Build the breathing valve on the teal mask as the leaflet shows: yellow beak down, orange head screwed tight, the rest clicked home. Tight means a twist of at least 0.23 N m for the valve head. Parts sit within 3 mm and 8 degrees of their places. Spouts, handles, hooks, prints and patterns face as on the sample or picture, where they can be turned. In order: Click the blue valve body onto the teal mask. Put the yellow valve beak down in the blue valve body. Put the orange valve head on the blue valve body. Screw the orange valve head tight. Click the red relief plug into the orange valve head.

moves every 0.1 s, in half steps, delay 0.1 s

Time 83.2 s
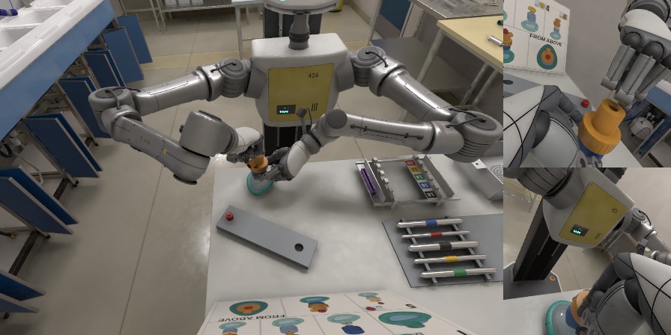C547 R491630376507600507566490575000t523548587i519549633m507547580r490543571e403596397 L499644381418554518522500598022t514475634i517422635m507452568r489453560e630614377

R576498494i500499499 Lt502458483
R567498532 Lt502457482
R546496561i499504501 Lt502458483
R508496574 Lt502458483
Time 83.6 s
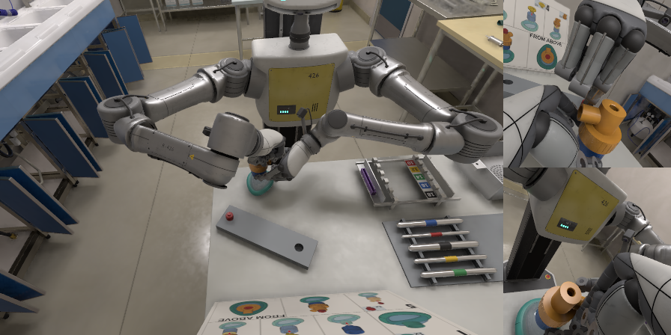C547 R504629376505600507566491575000t523548587i520544631m507547580r490543571e413596387 L499644381417553519522500598022t514475633i517422635m507452568r489453560e630614377

R473498570 Lt502458483
R441498546 Lt502458483
R428498516i499502501 Lt502458483
R436498475 Lt502458483
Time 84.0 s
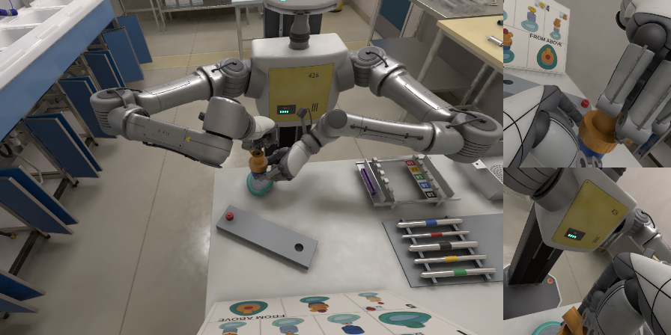C547 R497629388506600506566491575000t523548587i519549633m507547580r490543571e406595394 L499644381417553518522500598022t514475633i517422635m507452568r489453560e630614377

R455500443i500499500 Lt502458483
R493500428i500497499e521502474 Lt502458483
R528500434i501495498 Lt502458483
R559498458i500499500 Lt502458482
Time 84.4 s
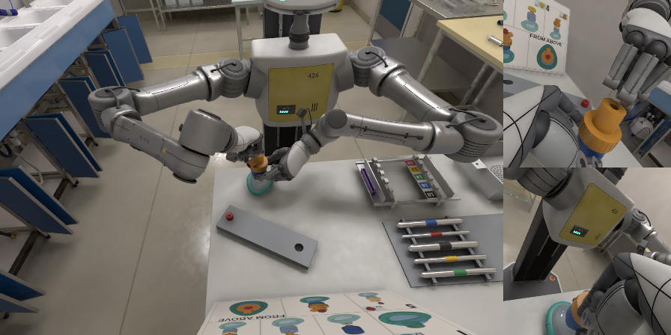C547 R490629378507600507566490575000t523548587i519549633m507547580r490543571e403595397 L499644381418554518522500598022t514475634i517422635m507452568r489453560e630614377

R575498486i499503502 Lt502458482
R564498514 Lt502457482
R543498533i500502501 Lt502458483
R522496532 Lt502458483
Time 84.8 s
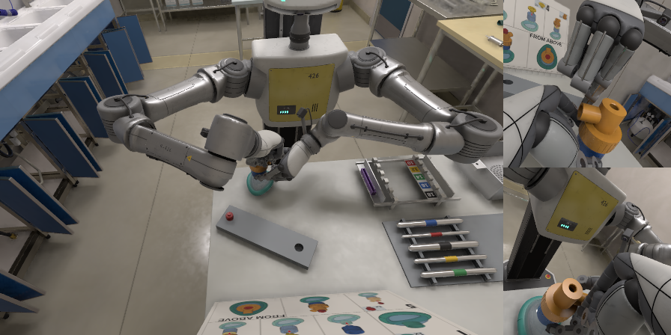C547 R502629373505600507566491575000t523548587i519550634m507547580r490543571e413596387 L499644381417553519522500598022t514475633i517422635m507452568r489453560e630614377

R513496524 Lt502458483
R507498515 Lt502458483
R506500509 Lt502458483
R503500506 Lt502458483
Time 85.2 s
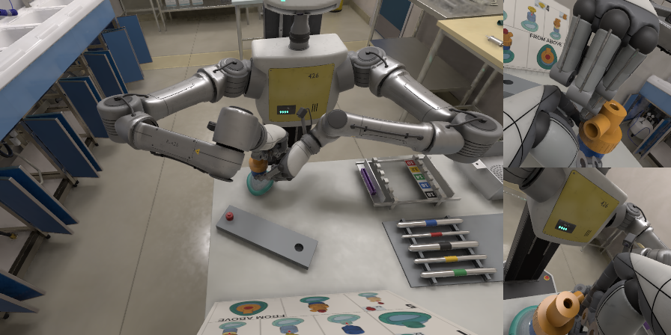C547 R506629379506600507566491575000t523548587i519552634m507547580r490543571e413595387 L499644381418553518522500598022t514475633i517422635m507452568r489453560e630614377

Lt502458483
Lt502458483
Lt502458483
R500496502 Lt502458483
R500492498 Lt502458483
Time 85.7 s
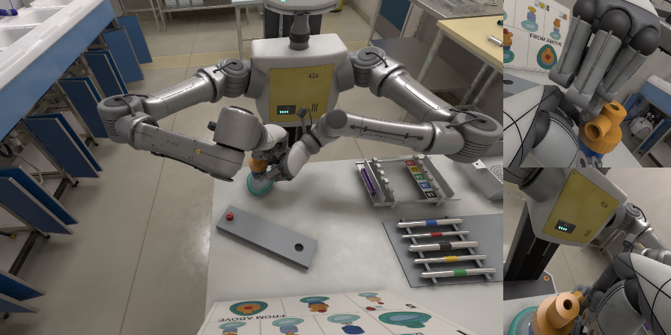C547 R506629379506600507566491575000t523548587i519552634m507547580r490543571e413596387 L499644381418553519522500598022t514475633i517422635m507452568r489453560e630614377

R499486494 Lt502458483
R503472504 Lt502458483
R502464520 Lt502458483
R486476545 Lt502458483
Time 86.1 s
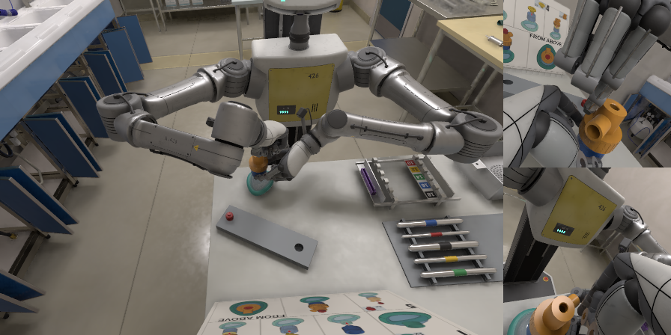C547 R506625379506600507566491575000t523548587i519552634m507547580r490543571e414594387 L499644381418553519522500598022t514475633i517422635m507452568r489453560e630614377

R472496558 Lt502458483
R474522544 Lt502458483
R487540519 Lt502458483
R511530492 Lt502458483i507547479
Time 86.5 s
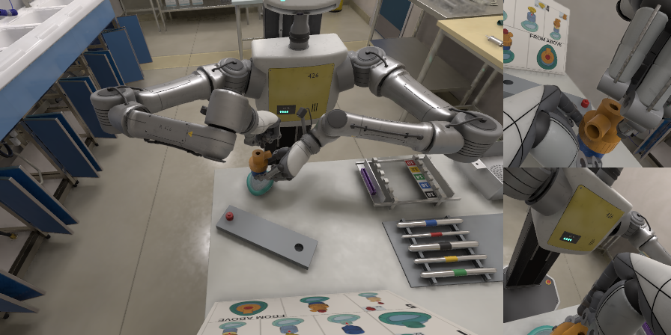C547 R501626388506600506566491575000t523548587i519552635m507547580r490543571e408593393 L499644381418553518522500598022t514475633i517422635m507452568r489453560e630614377

R528510474 Lt502458483
R528500452 Lt502458483
R512500435 Lt502458483
R478500437 Lt502458483
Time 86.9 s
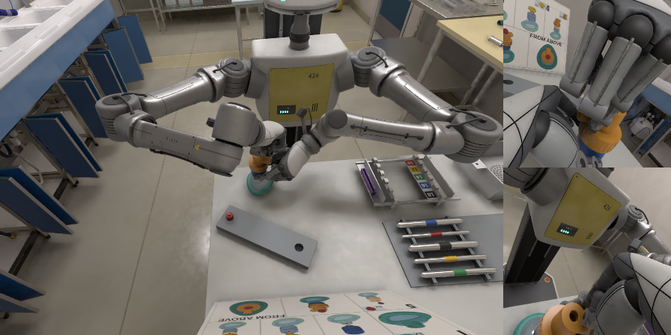C547 R505629380506600507566491575000t523548587i519552635m507547580r490543571e411596389 L499644381418553518522500598022t514475633i517422635m507452568r489453560e630614377

R447498455 Lt501458483
R431498491i500498499 Lt501458483
R431500525i500497499 Lt501458483
R454500559i500497499 Lt501458483
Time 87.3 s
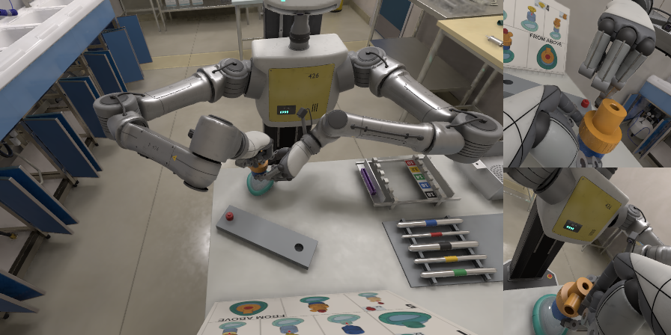C547 R494629373506600507566490575000t523548587i519552634m507547580r490543571e409597391 L499644380418553519522500598022t514475633i517422635m507452568r489453560e630614377

R488500576i500497499 Lt501458483
R529500568i499500500 Lt501458483
R560500548i499502501e520492476 Lt501458483
R573500511i499504501e542496451 Lt501458483
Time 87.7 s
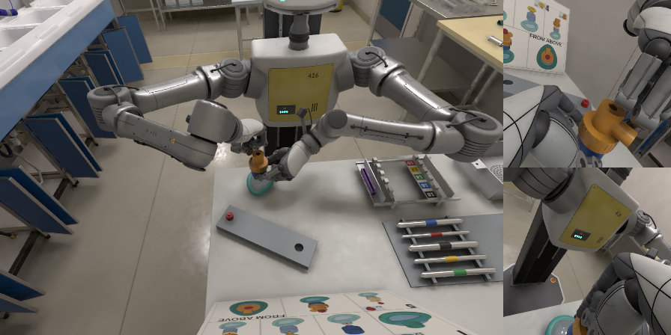C547 R494629387506600506566491575000t523548587i519548633m507547580r490543571e402595399 L499644380418554519522500598022t514475633i517422635m507452568r489453560e630614377

R571498477i499504501e558506438 Lt501458483
R547500444i499503501 Lt501458483
R513500428 Lt501458483
R472500436i499504501 Lt501458483
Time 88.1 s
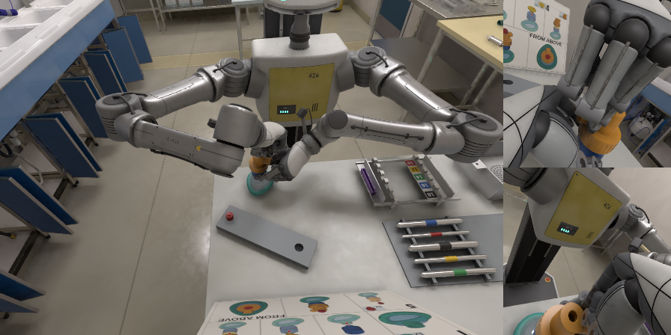C547 R505630382505600507566491575000t522548587i519550634m507547580r490543571e412595388 L499644380418553519522500598022t514475633i517422635m507452568r489453560e630614377

R441500458 Lt501458483
R428498495i499500500 Lt501458483
R433498525i500501500 Lt501458483
R460498526i500501500 Lt501458483
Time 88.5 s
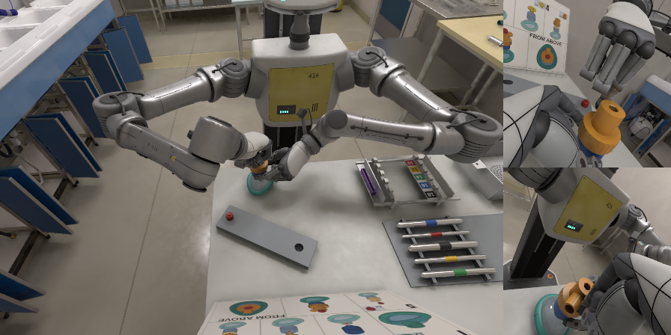C547 R495630373506600507566490575000t523548587i518552635m507547580r490543571e408596392 L499644380418553519522500598022t514475633i517422635m507452568r489453560e630614377

R486500513 Lt501458483
Ri499503501 Lt501458483
Lt501458483
R501498508i499504501 Lt501458483
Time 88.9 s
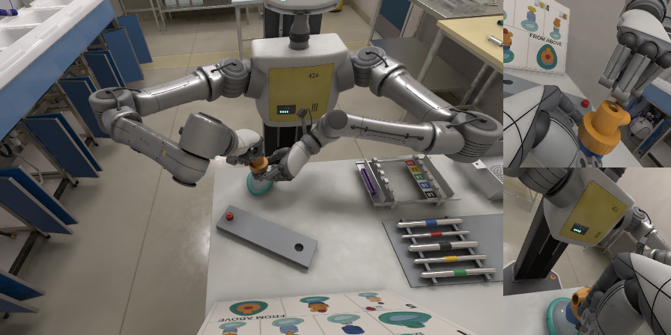C547 R490630376506600507566491575000t523548587i519550634m507547580r490543571e404596396 L499644380418553519522500598022t514475633i517422635m507452568r489453560e630614377

R503498538 Lt501458483
R508500566 Lt501458483
R533500567 Lt501458483
R559500546i499505502 Lt501458483
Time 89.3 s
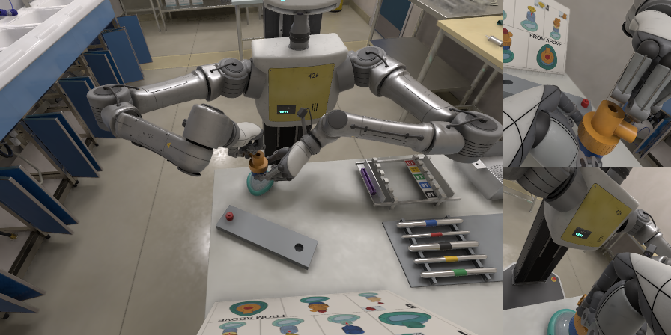C547 R491630385506600507566491575000t523548587i519550634m507547580r490543571e402595399 L499644381418553519522500598022t514475633i517422635m507452568r489453560e630614377

R574500506 Lt501458483
R570498471i499505502 Lt501458483
R542498441i499503501 Lt501458483
R507500429 Lt501458483
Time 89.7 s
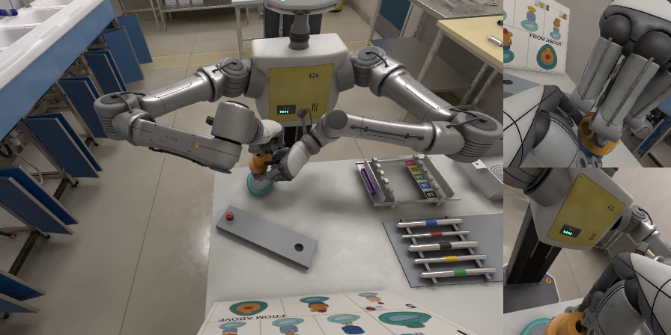C547 R505630384505600507565491575000t523548587i518555636m507547580r490543571e410596390 L499644380418553519522500598022t514475633i517422635m507452568r489453560e630614377

R468500439 Lt501458483
R440500460i500499500 Lt501458483
R429500499 Lt501458483
R435500535e448486557 Lt501458483
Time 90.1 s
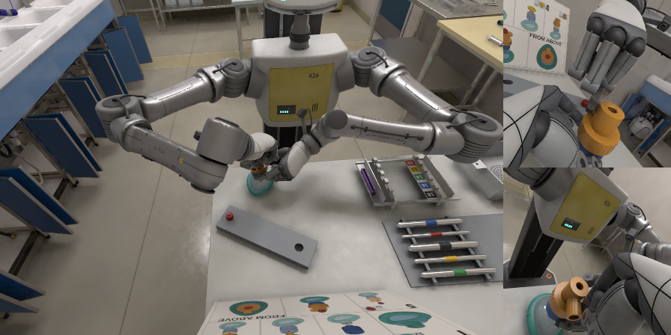C547 R497630372506600507566490575000t523548587i518556636m507547580r490543571e410597389 L499644380418553519522500598022t514475633i517422635m507452568r489453560e630614377

R463500564i500498499e457486551 Lt501458483
R496498578i500498499 Lt501458483
R537498566i499500500 Lt501458483
R565498541i499503501 Lt501458483
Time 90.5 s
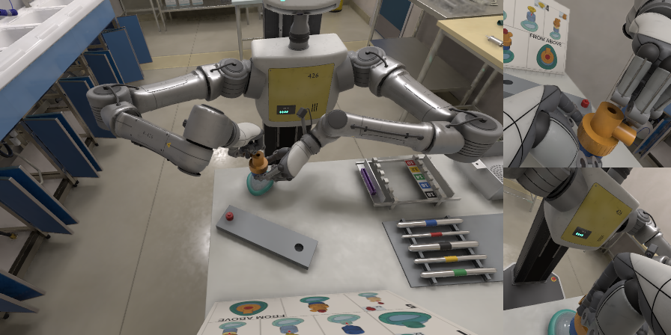C547 R491631385506600506566491575000t523548587i519550634m507547580r490543571e401595400 L499644380418554519522500598022t514475633i517422635m507452568r489453560e630614377

R576500502i499502501 Lt501458483
R567500467 Lt501458483
R538500440 Lt501458483
R505500430i500499500 Lt501458483
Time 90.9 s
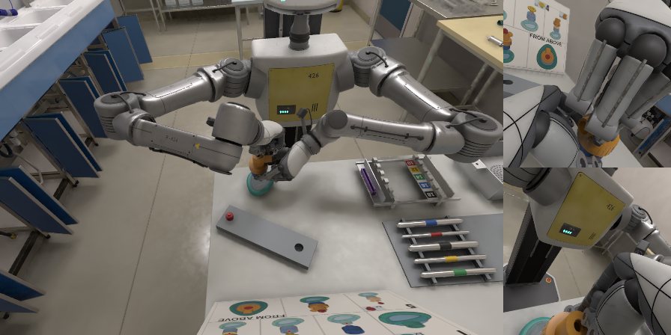C547 R505631383505600507565491575000t523548587i518553635m507547580r490543571e410595390 L499644380418553519522500598022t514475633i517422635m507452568r489453560e630614377

R479500445 Lt501458483
R465500468 Lt501458483
R466498484 Lt501458483
R472498493i500497499 Lt501458483
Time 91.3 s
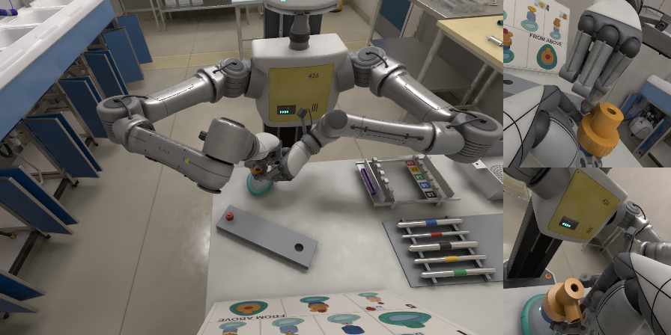C547 R500631373506600507566490575000t523548587i518554635m507547580r490543571e412597388 L499644380418553519522500598022t514475633i517422635m507452568r489453560e630614377

R480498500i500496499 Lt501458483
R486500503 Lt501458483
R491500504i501493498 Lt501458483
Ri501492497 Lt501459483
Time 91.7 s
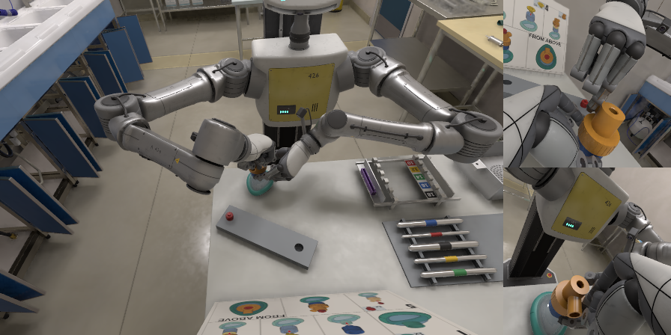C547 R497631372506600507566491575000t523548587i518557636m507547580r490543571e410597390 L498643381418553519522500597022t515475633i518421635m507452568r489453560e629614377

Ri501491497 Lt501459483
R498502502i501492498 Lt501459483
Ri501491497 Lt501459483
R493500505i502490497 Lt501459483
R487500507i502489496 Lt501460484i506549478
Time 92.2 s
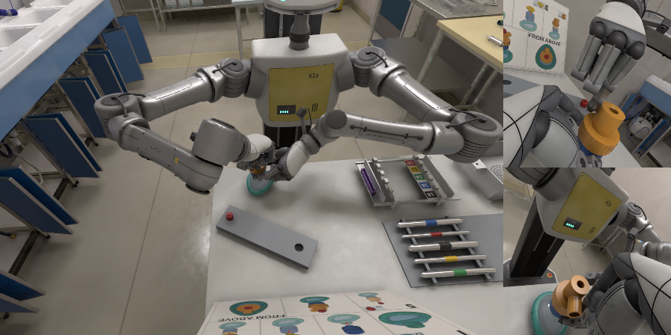C547 R497631372506600507566491575000t523548587i518556636m507547580r490543571e409597390 L498643381418553519522500597021t515474633i518421635m507452568r489453560e629614377

Ri502489496 Lt501461484
R493502503i502488496 Lt501461484
Ri502489496 Lt501461484
Ri502488496 Lt501461484
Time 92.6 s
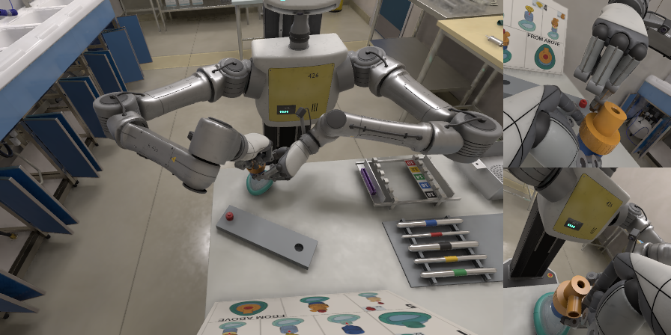C547 R495630372506600507566491575000t523548587i518556636m507547580r490543571e408596391 L498643381418553519523500597021t515473633i518420636m507452568r489453560e629614377

R499502504i502486495 Lt500470489i503539486
R515502503 L508502500t500489498i501514498
R529500501i503486495 L508500500t500501500i499500500
R531482502 L508496500i497500499
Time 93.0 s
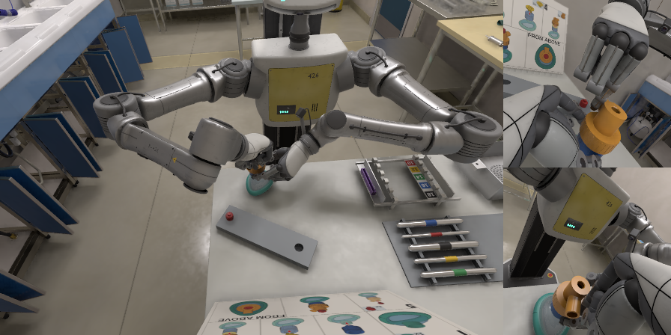C547 R496631372506600507566491575000t523548587i519550634m507547580r490543571e409597391 L498644381418553519523500597021t515473633i522419636m507452568r489453560e629614377

R526460507i501492496 Lt500501500
R516446509i499500500 Li499500500
R509444506i499505502 L501496504t500502500i500498500
R505464503i499506503 Lt499508500i500494500m500501504r500501503
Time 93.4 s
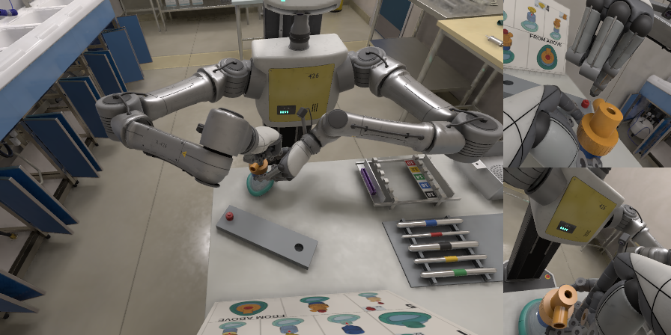C547 R501624373506600507566491575000t522547587i520543631m507547580r490543571e413594388 L499643380418554519522500598025t514476633i518417636m507452568r489453560e630613377

Lt498512500i499489499m500501506r500503507
Ri499503501 Li498492500m500500506r500503507
Lt499505501i498497500m500500507r500502506
Ri500502501 Li499502500m500500506r500501504
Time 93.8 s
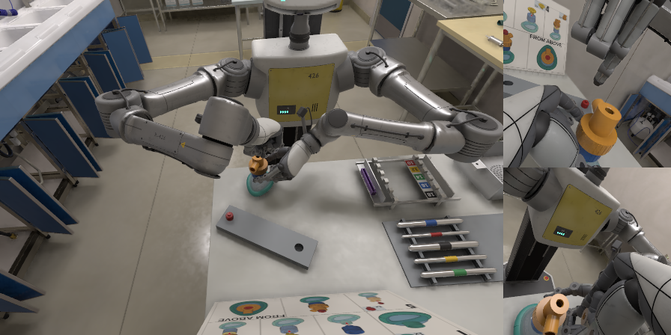C547 R502620373506600507566491575000t523548587i519550634m507547580r490543571e414592387 L499643380418554518522500598040t513486633i517407635m507452573r489456567e630613377

Rt499500509i499510503 Li500503500
Rt496492532i497529505 Li500503500m500500502r500500502
Rt490467545i497547502
Rt488448534i499547497
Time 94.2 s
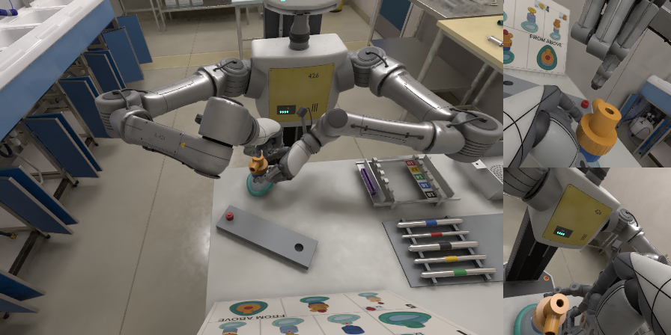C547 R502620373506600507566491575000t521547600i517564638m507547580r490543571e414592387 L499643380418554518522500598041t512488634i516410635m507453579r489457571e630613377

Rt491455513i500532495
Rt496474499
Rt498489498
hold
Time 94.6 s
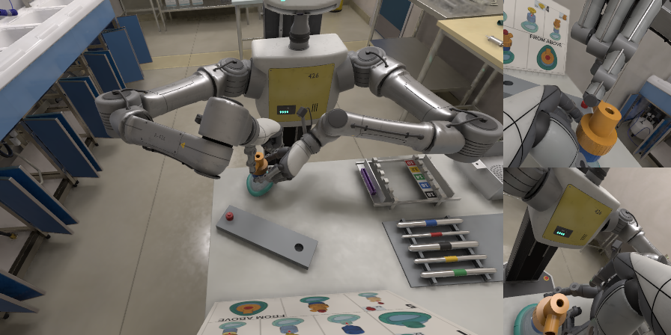C547 R502620373506600507566491575068t509495634i516611635m507547580r490543571e414592387 L499643380418554518522500598040t512488634i516411635m507453580r489457571e630613377

Rt501504501i501498501 L502498502
R498496500498502498500t501510501i500494501 L506494501
R491496496493502495500t502512500i500491501 L512490500
R483498487486504490500t502510500i500491500 L522482498
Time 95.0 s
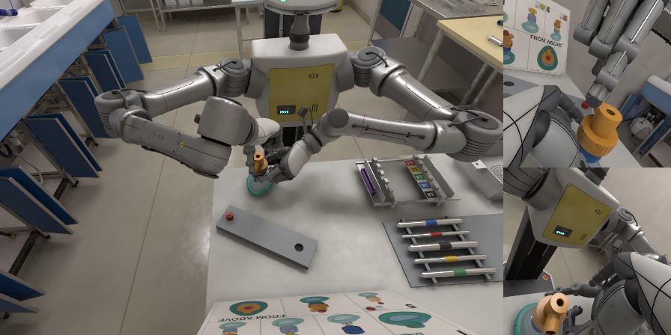C547 R501620372506600506566491575066t510496634i516609635m507547580r490543571e413592388 L499643380418554518522500598040t512488634i516411635m507453580r489457571e630613377

R476502480481504485500t501509500i500491500 L531474494
R466512472478506480500t502509500i500491500 L539468491
R460522463476508478500t502510500i500490500 L545464490
R455534454474508479500t502510500i500490500 L547464489
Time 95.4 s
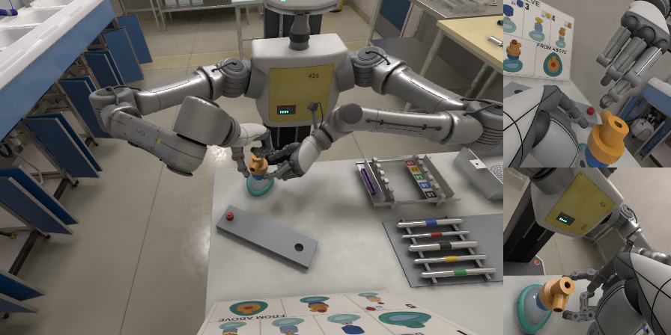C547 R495621366519598491568493573044t512510634i516595635m507547580r490543571e406593395 L507637378418554518522500598040t512488634i516411635m507453580r489457571e637607381

R448542449474508480500t502510500i500489500 L545464490
R441546446477508486500t502509500i500489500e462518548 L537470491
R439550448482508491500t499497500i500499500e474518535 L529476494500500500500
R447554457487506496500t500509498i501489498m500500499r500500499e482520524 L520486496
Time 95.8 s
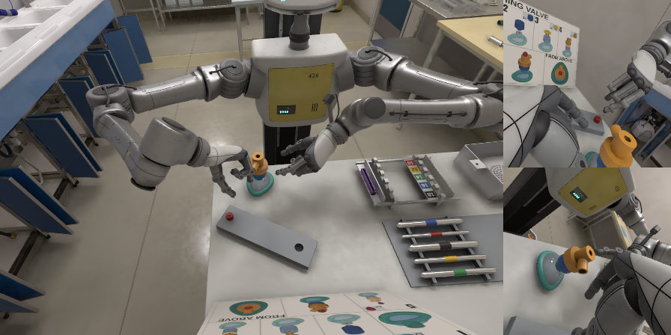C547 R484630354530591473572497570026t514522634i516581635m507547580r490543571e396598406 L515630376418554518521500598040t512488634i516411635m507453580r489457571e647599387

R460554471494504501500t500497500i500498500m499500500r499500500 L510494500
R477542486t500501500i500497500m500500501
R493528497499502504500t500501501m500500501r500500501 L502498502
R500512502t501517497i501484497m500500498r500500499
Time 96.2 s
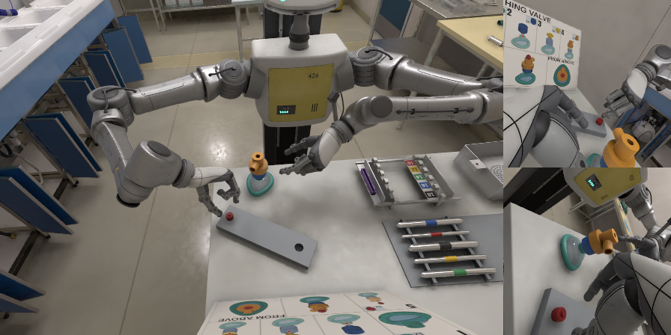C547 R476641348530590469573499568025t514521634i517578635m507547580r489543571e393602410 L517629375418554518521500598040t512488634i516411635m507453580r489457571e650597390

R502502502500500502500t500500501i499500500m500501500r501500500
Rt500499500i500502500m500500501
Rt499494501i499507501m500500501r500500501
hold
